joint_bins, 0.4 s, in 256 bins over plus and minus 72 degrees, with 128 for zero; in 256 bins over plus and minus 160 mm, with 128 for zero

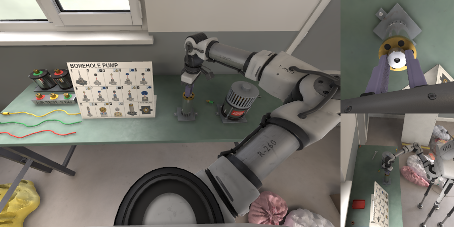R joints 65 111 -91 103 -69 84 158, 724 -100 175, 1 0 -100, -85 52 0, 25. Torso joints 610. Base. Camera 246 -1 596, 63 -1 -77, -2 -100 0

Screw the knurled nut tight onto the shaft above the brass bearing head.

128 128 128 128 128 128 131 86 128 128 128 128
